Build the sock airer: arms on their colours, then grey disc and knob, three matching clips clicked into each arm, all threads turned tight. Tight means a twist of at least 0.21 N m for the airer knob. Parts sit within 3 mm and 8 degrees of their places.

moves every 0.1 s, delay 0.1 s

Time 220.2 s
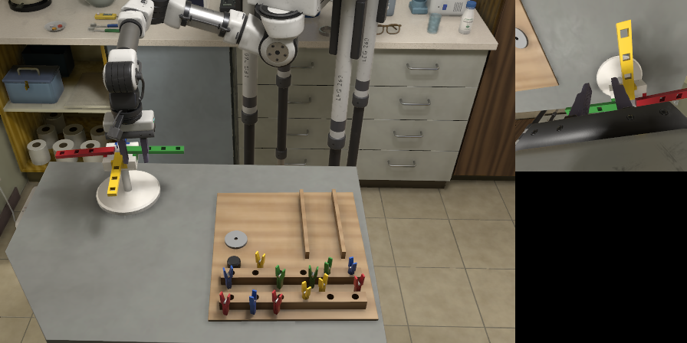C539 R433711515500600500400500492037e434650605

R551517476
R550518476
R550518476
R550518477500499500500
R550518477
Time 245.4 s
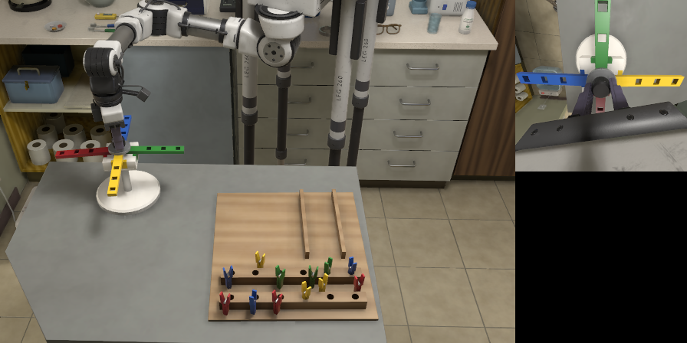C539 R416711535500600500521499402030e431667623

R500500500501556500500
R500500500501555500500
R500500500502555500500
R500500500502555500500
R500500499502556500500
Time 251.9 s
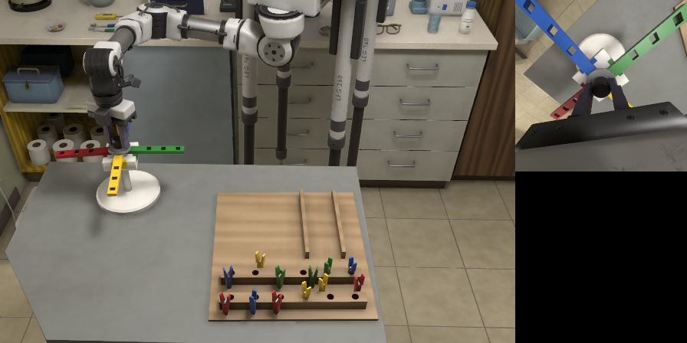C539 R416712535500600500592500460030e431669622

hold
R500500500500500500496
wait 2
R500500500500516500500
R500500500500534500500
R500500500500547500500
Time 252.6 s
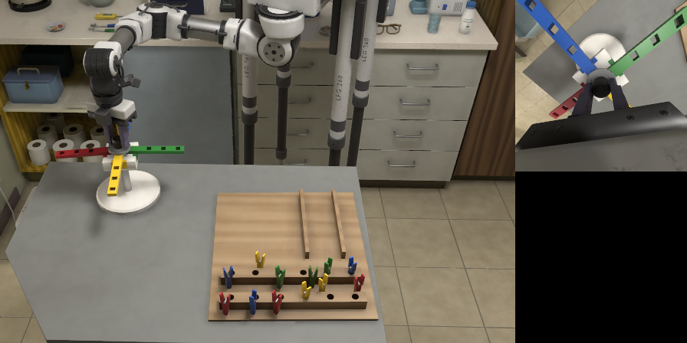C539 R416712535500600500589500455030e431669622

R500500500501552500500
R500500500501554500500
R500500500501555501500
R500500500501555501500
R500500500501556500500
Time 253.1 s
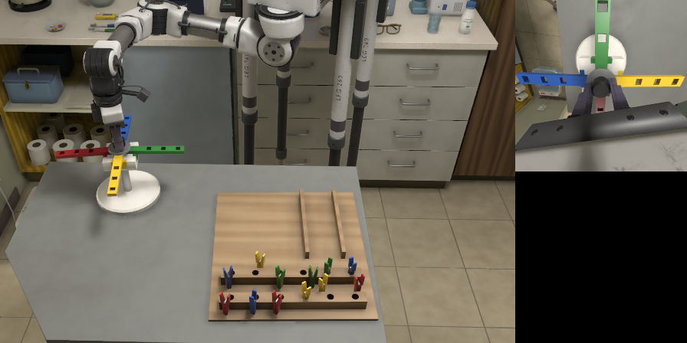C539 R416712535500600499521499402030e431666623

R500500500501556500500
R500500500502555500500
R500500500502555500500
R500500500502555500500
R500500499501555500500
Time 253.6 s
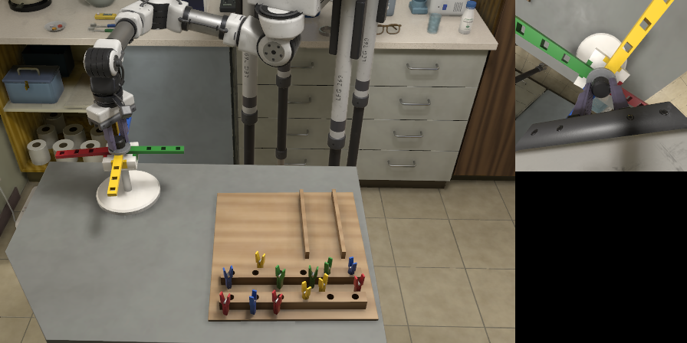C539 R416712535500600499431499428030e432662623

R500500499501555500500
R500500499501556500500
R500500499501556500500
R500500499501555500500e502491498
R499500499501555500500
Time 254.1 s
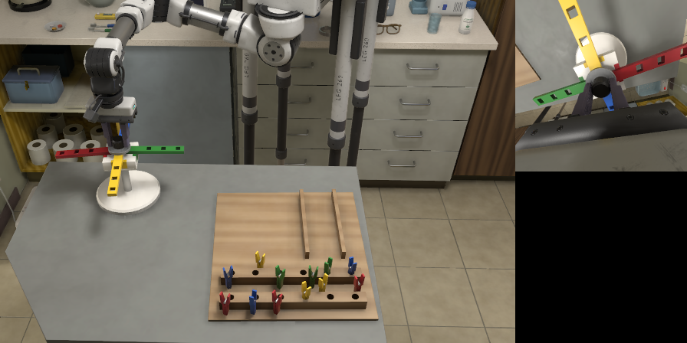C539 R416712535500600500402500517030e434656623

R499500499501555500500
R499500499501556500500
R499500499500556500500
R499500499501555500500
R499500500501555500500e500499499
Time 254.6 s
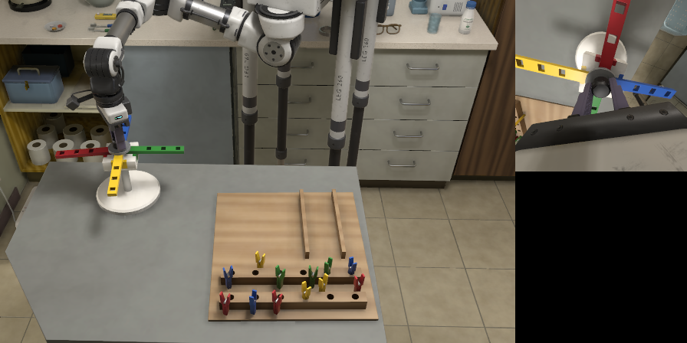C539 R416712535500600500459500591030e435650623

R499500500501555501500e499503500
R499500500501556501500
R499500500501556500500e499501498
R499500500501555500500e499502498
R499500500501554500500
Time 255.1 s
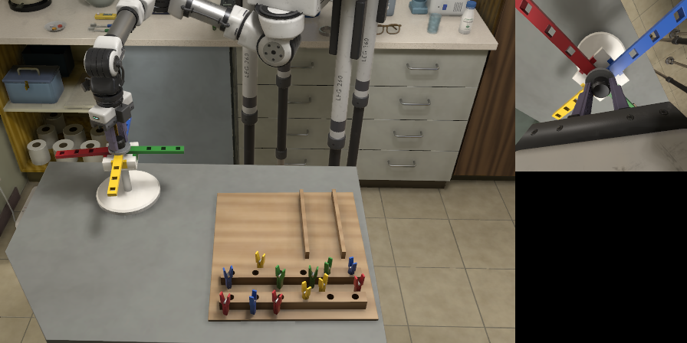C539 R416712535500600499553501585030e436649623

R499500500501550500500
R499500500502544500510
R499499500501530500500
R499499500501517500500
R499499500501507499500
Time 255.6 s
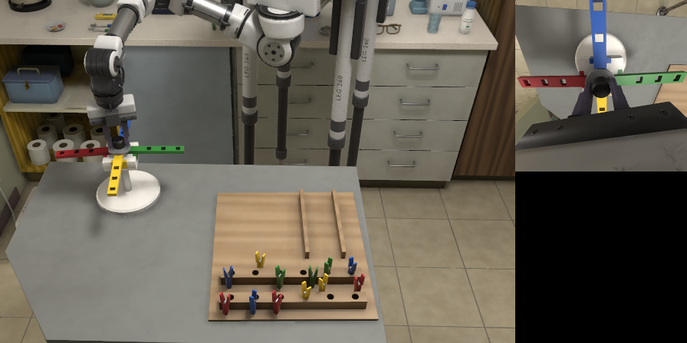C539 R416712535499600500598501522030e437645622

hold
R500500500500500500500
hold
R500500501500500500500
hold
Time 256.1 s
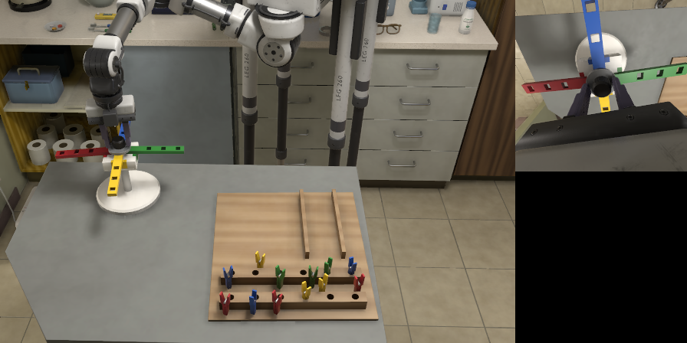C539 R416712535500600500599500515040e437644622

hold
hold
R500500500500484500500e497508501
R500500499500466500500
R500501500500453500500
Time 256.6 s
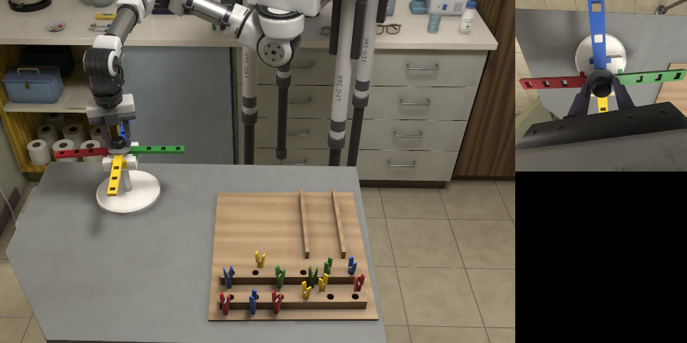C539 R416712535500600500596500529040e437646622

R500500500499448500500
R501500500499446500500
R500500500500445500500
R500501500500445500500
R500500499500445500500
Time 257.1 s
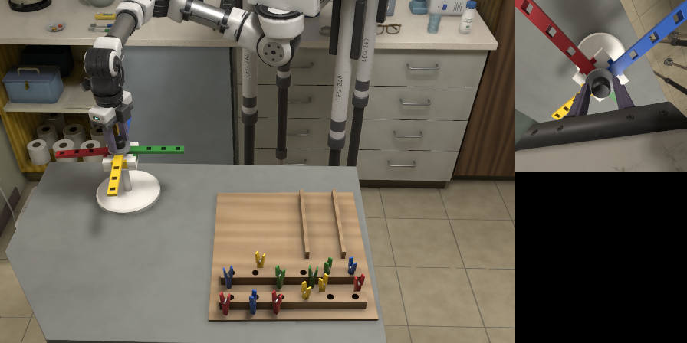C539 R416712535500600500534500594040e435652623

R501500500500445499500
R500500500500444499500
R500500500499444500500
R500500500499445500500
R500500500499445500500
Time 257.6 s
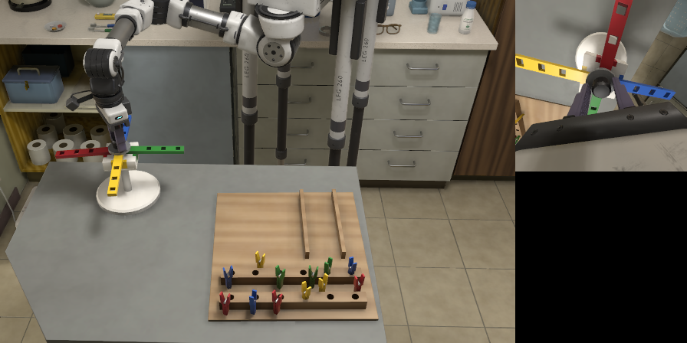C539 R416712535500600500441500581040e433658623

R500500500500445500500
R500500500500445500500e497513499
R500501500500445499500
R500501500499445499500
R500501500499445500500
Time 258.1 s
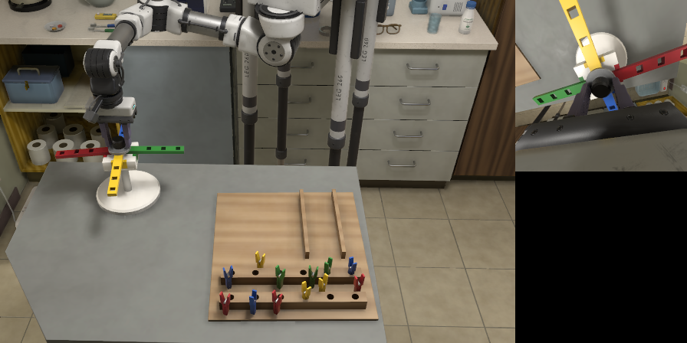C539 R416712535500600500400500497040e432664623

R500499500499445500500
R500499500500444500500
R500500500500444500500
R500501500500445500500
R500500500500445499500
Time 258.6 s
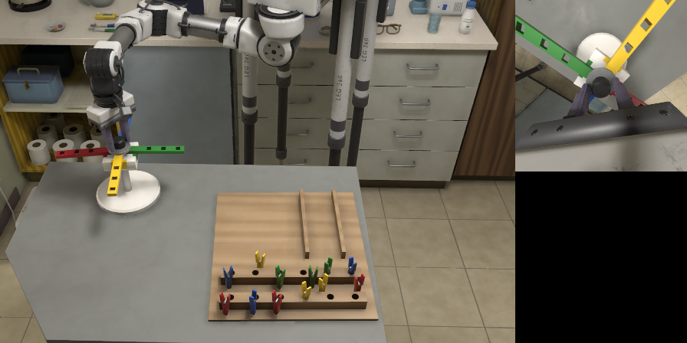C539 R416712535500600500447500415040e431667623

R500500500500445499500
R500500500499445500500e501494501
R500500500499445500500
R500499500500445500500
R500500499500445499500
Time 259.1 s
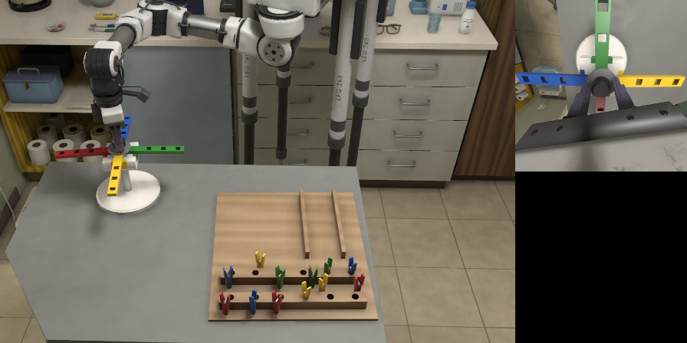C539 R416712535500600500539500408040e431667623

R500501500500450500500
R500500500499457500487
R500500500499470500500
R500500500500483500500
R500500500500493500500
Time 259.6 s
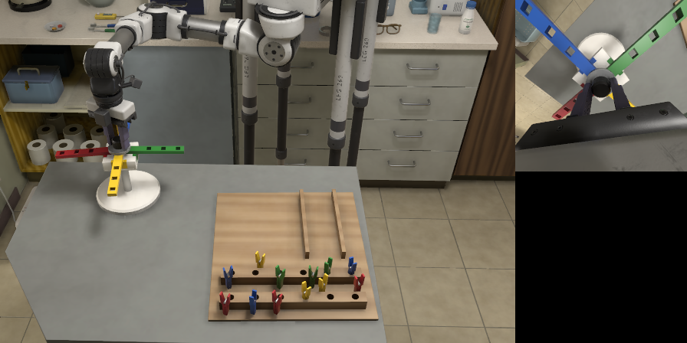C539 R416712535500600500591500458030e431670622

hold
hold
R500500500500500500496
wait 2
R500500500501516500500
R500500500501534500500
R500500500501547500500
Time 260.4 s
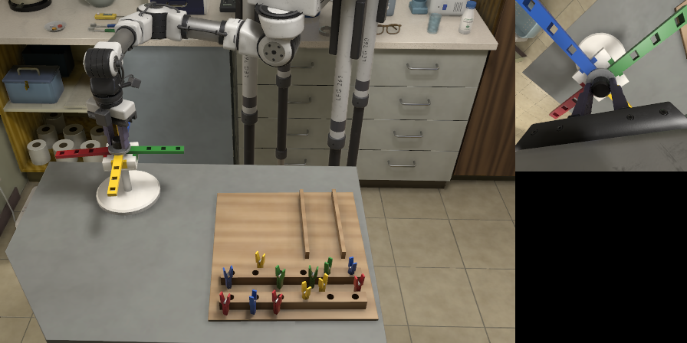C539 R416712535500600500589500455030e431670622

R500500500501552500500
R500500500501554500500
R500500500501555500500
R500500500501555500500
R500500500501555500500
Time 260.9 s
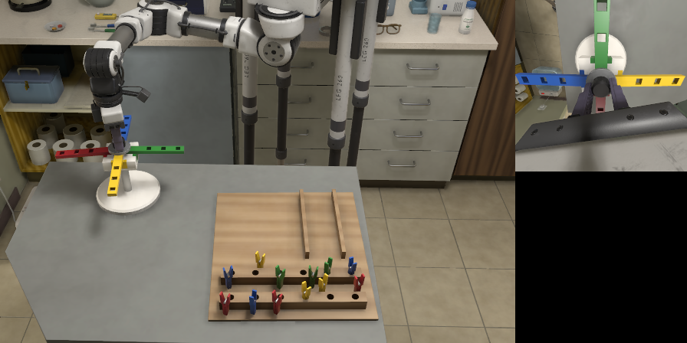C539 R416712535500600499520499402030e431667623

R500500500502555500500
R500500500502556500500
R500500499502556500500
R500500499501555500500
R500500499501555499500
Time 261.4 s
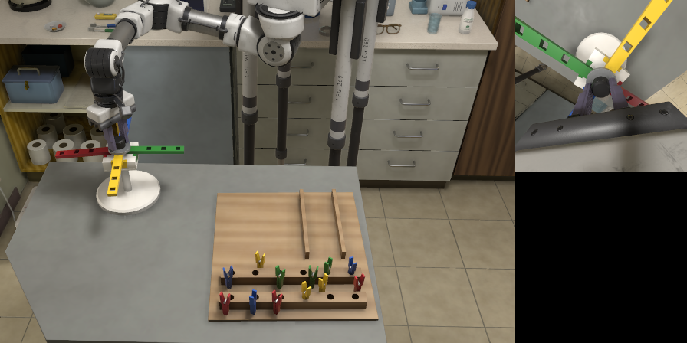C539 R416712535499600499430499429030e432662623

R500500499501555499500
R500500499501555500500
R500500499501555500500
R499500499501556500500
R499500499501556500500
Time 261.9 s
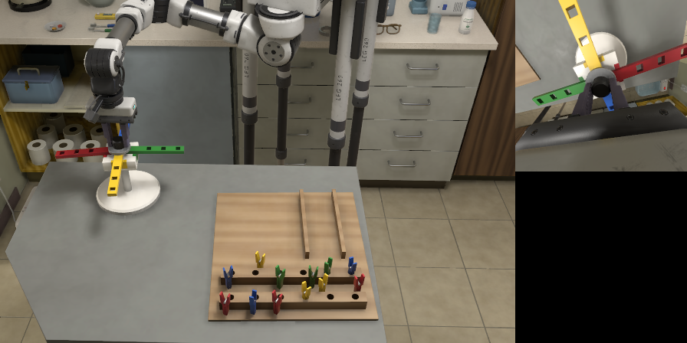C539 R416712535500600500401500517030e433657623

R499500499501555500500
R499500499500555500500
R499500499501555500500
R499500499501556500500
R499500499501556500500e500499498
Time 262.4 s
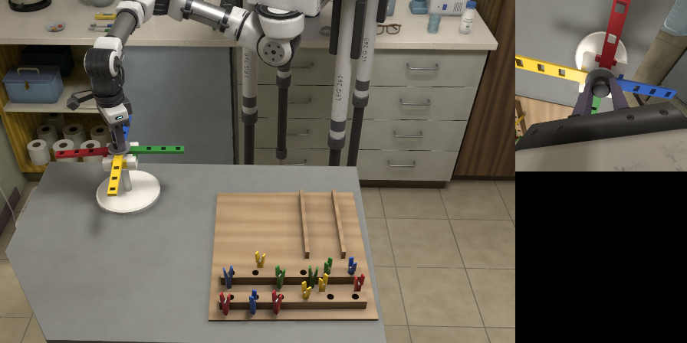C539 R416712535500600500459500591030e435650623

R498500500501555500500e499503499
R498500500501555500500
R499500500502555500500e499501498
R499500500502555500500e498503498
R499500500502555500500
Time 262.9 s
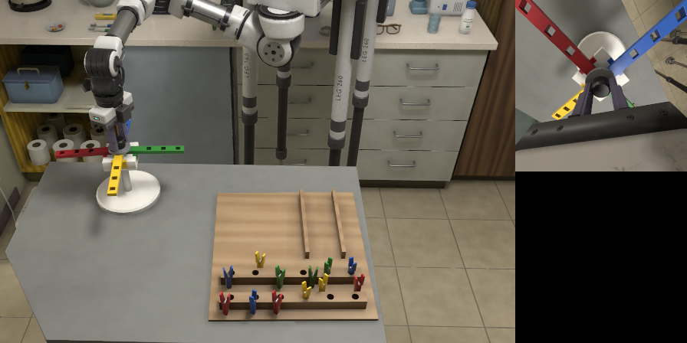C539 R416712535500600499552501585030e436649623

R499500500501551500500
R499500500501543500510
R499500500501530499500
R499500500501517499500
R499500501501507500500
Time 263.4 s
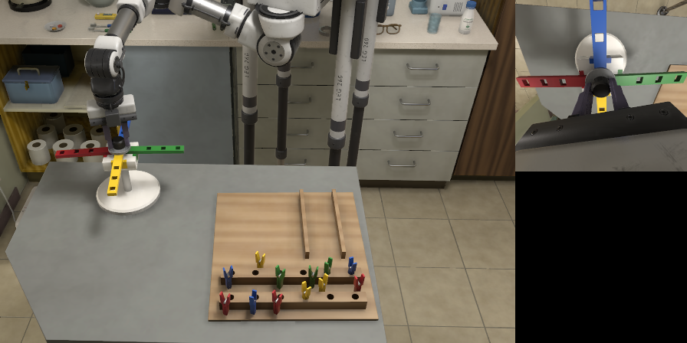C539 R416712535500600499598501522031e437645622

R500500500501502500500
hold
hold
hold
hold
R500500501500484500500
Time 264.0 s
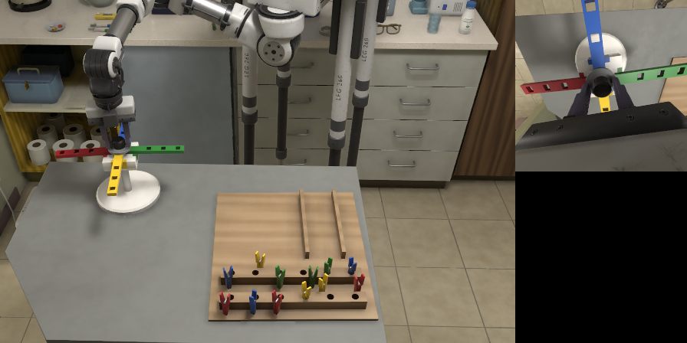C539 R416712535500600500599500516040e437645621

R500500500499466500500
R500500500499453500500
R500500500500447500500e495516502
R500500500500443500500
R500501500500442499500
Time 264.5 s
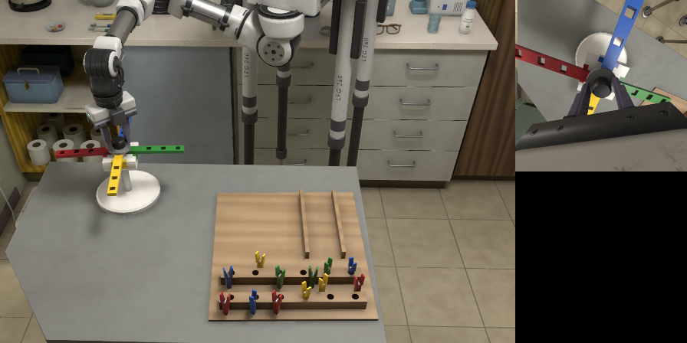C539 R416712535500600500574500568040e435649623

R500500500500442499500
R500500500499442500500
R500500500499443500500
R500500500499443500500
R500500500500442500500
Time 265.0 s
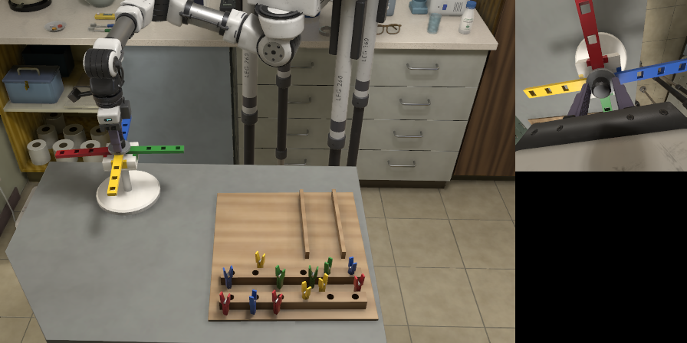C539 R416712535500600500481500598040e434656623

R500500500500442500500
R500500500500443500500
R500500499499443499500
R500500500499442499500
R500501500499443500500
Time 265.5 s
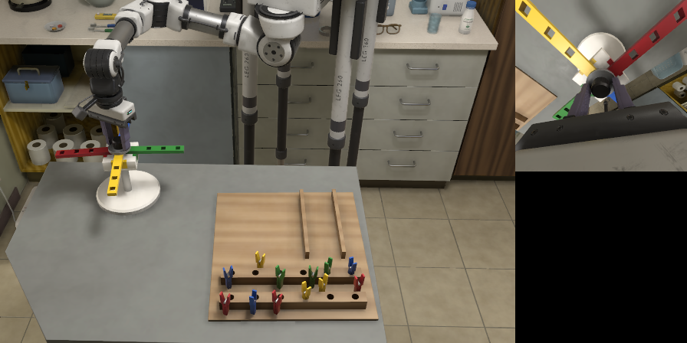C539 R416712535500600500407500536040e432661623

R500500500500449500500
R501500500500457500487
R500500500500470500500
R500500500500482500500
R500500500
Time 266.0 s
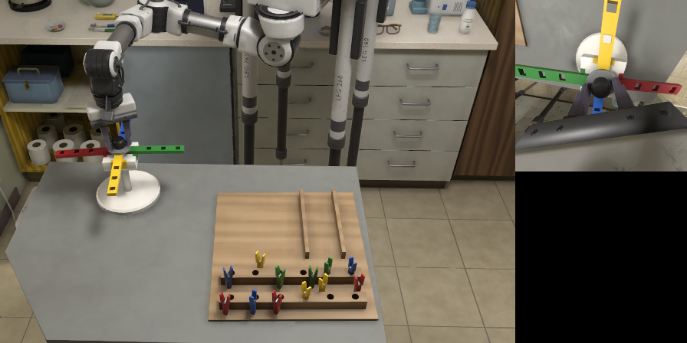C539 R416712535500600500410500456040e432665623

R500500500500498500500
hold
hold
R499500500500500500496
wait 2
R499500500500517500500e500501501
R499500500500535500500
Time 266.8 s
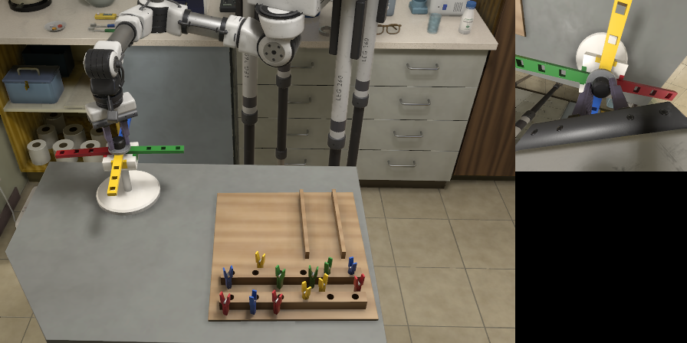C539 R416712535500600500413500450030e432665623

R499500500500548500500
R499500500500554501500
R499500500501558501500
R500500500501559501500
R500500500501558501500
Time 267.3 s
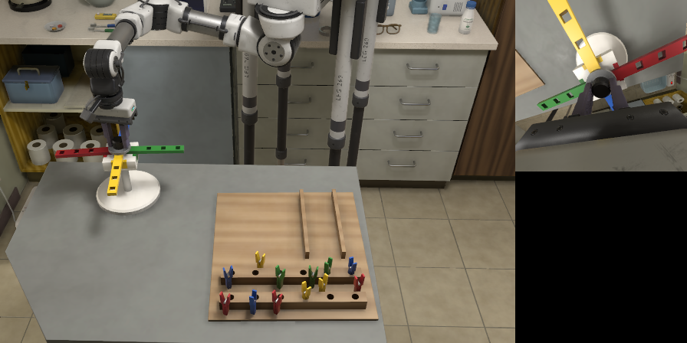C539 R416712535500600500404500527030e432662623

R500500500501558501500
R500500500501558501500e502491499
R500500500502558501500
R500500500502558500500
R500500500502558500500
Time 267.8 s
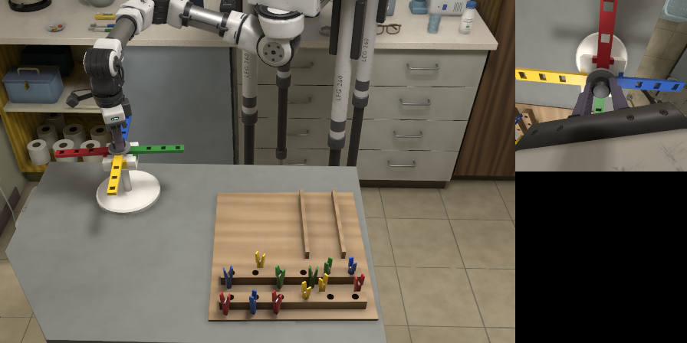C539 R416712535500600499473501596030e433657624

R500500500502557500500
R500500500502557500500
R500500500502558500500
R500500500502557500500
R500500500501552499500e503489496
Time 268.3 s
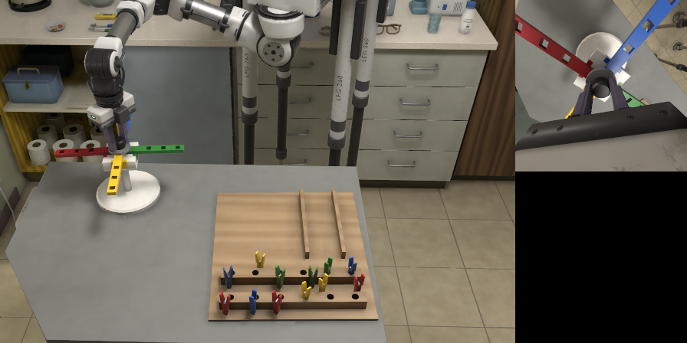C539 R416712535499600499568501573030e435650623

R500500499501544499510
R500500499501530499500
R500500499500517499500
R499500499500507499500
hold
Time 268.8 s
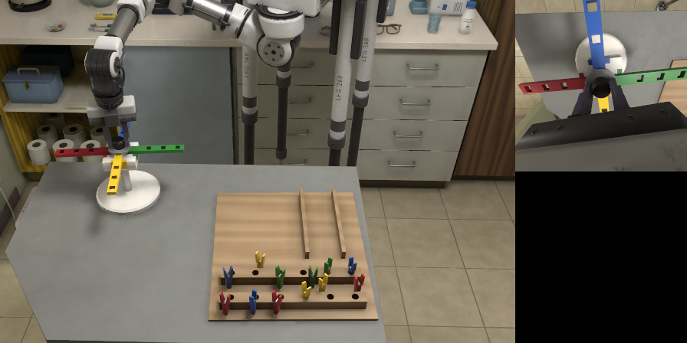C539 R416712535499600500599501516037e437645622

hold
hold
hold
hold
R500500501500484500500
R501500501500467500500
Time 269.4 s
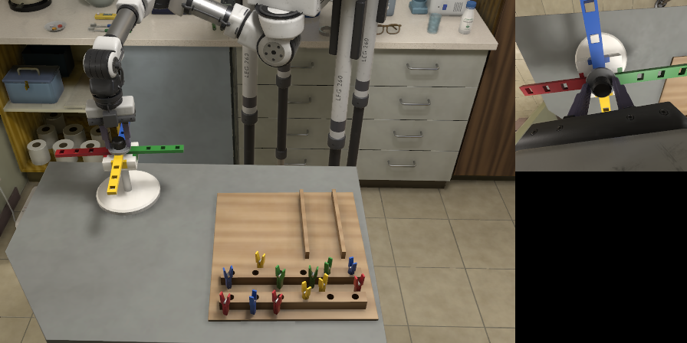C539 R416712535500600500599500516040e437645622

R501500500500454500500
R500500499499449500500
R500500500499447499500
R500500500500447500500e495516502
R500500500500446500500
